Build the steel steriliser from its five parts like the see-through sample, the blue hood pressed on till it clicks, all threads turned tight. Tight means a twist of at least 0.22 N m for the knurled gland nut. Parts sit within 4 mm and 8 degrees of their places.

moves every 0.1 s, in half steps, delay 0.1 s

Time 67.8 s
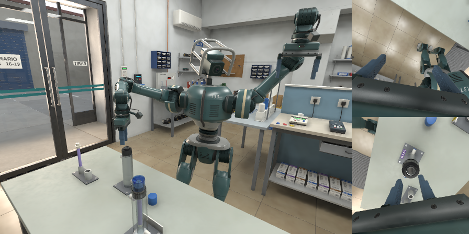C516 R438584451500600500503500400036e423525523 L618506435500600499407500537110e648487493

R397494534e486514545
R395500536e488518539
R395502534e491516531
R397502534e494512523
R397502534e495512514
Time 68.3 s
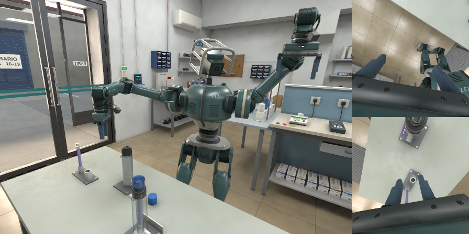C516 R410583460501600500503500400036e420528534 L618505435500600499407500537110e648487493

R395502534e497510506
R397502534e498510496
R400504531e501508488
R402510529e504508478
R412516526
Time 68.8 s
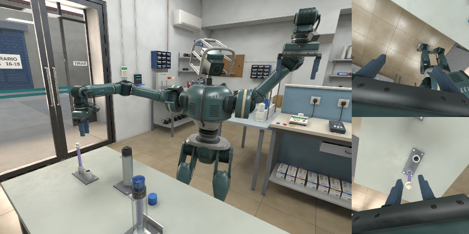C516 R384584469501600500503500400036e419531534 L618506435500600499407500537110e648487493

R441528518
R470532507
R488522503
hold
hold
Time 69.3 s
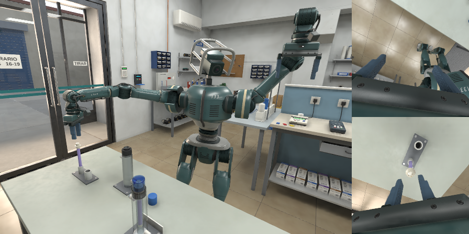C516 R370590473501600500503500400036e420535529 L618505434500600499407500537110e648487493

hold
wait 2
R500512498
R502526498
R502538500498500500500
R500542500
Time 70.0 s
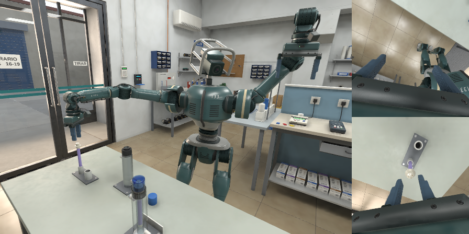C516 R370593473500600500503500400036e419536529 L618506435500600499407500537110e648487493

R500534500
R500524500
R500514500
hold
hold
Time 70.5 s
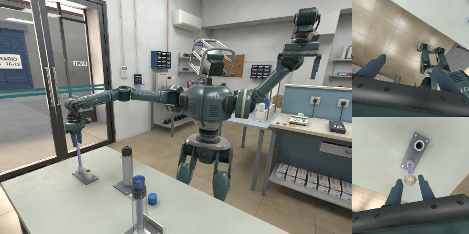C516 R370601473500600499502499400036e419539530 L618506434500600499407500537110e648487493

hold
R500498500500500500475
hold
R500500500
hold
hold
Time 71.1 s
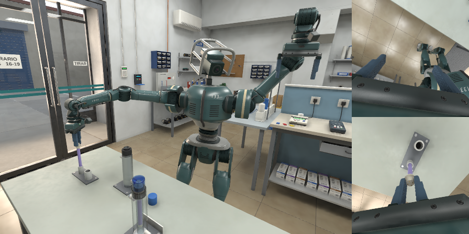C516 R370601473500600499502499400019e419539530 L618505435500600499407500537110e648487493

hold
R500492500
R500474500
R500456500
R500444500
R502436500
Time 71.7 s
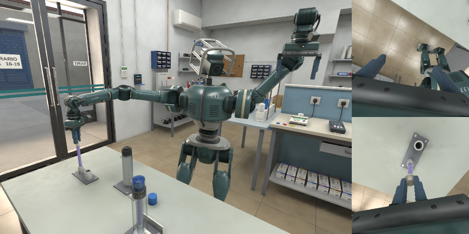C516 R370596473500600499502499400017e419537530 L618505435500600499407500537110e648487493

R506430497502500500500
R523430492
R553432483
R572440477e504468524
R582448474e506470522
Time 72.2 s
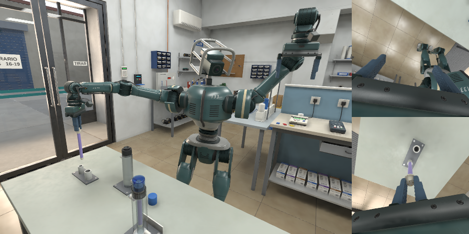C516 R376577471500600499503499400017e420530531 L618506434500600499407500537110e648487493

R588452472
R588454472
R590454470
R590452470
R588452472
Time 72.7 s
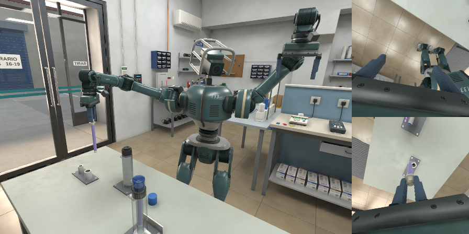C516 R400563463500600500503500400017e422522534 L618505435500600499407500537110e648487493

R590452472
R590454472e520464478
R590452470
R588458470
R588468472500500498500
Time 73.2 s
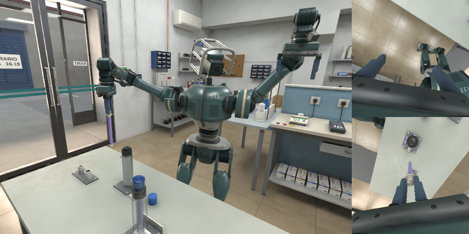C516 R422551457500600500503500400017e427514528 L618505435500600499407500537110e648487493

R574482477
R555496483
R533504489
hold
hold
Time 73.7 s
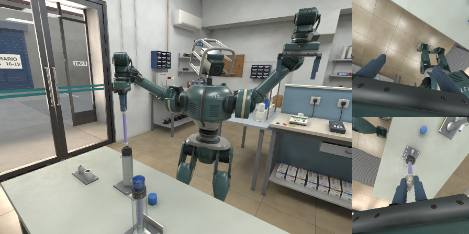C516 R443546450500600500502500400017e431510522 L618506434500600499407500537110e648487493

hold
R500510500
R500520500498500500500
R500524500
R500528500
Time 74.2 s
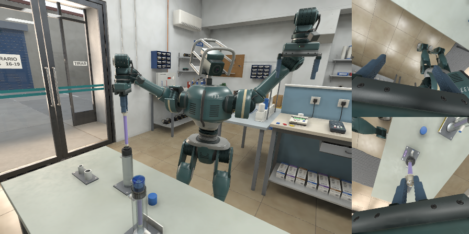C516 R443548450500600499503499400017e430510522 L618506434500600499407500537110e648487493

R500544498
R500560498e490516505
R498578500
R500592500
R500596500
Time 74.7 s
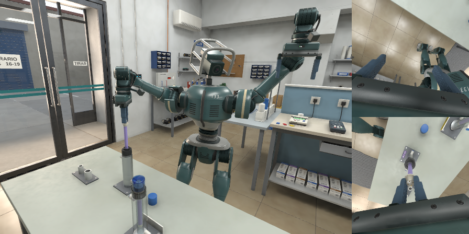C516 R443560450500600499502499400017e427515523 L618506434500600499407500537110e648487493

R500594500
R500582500
R500564500
R500546500e498510496
R500532500
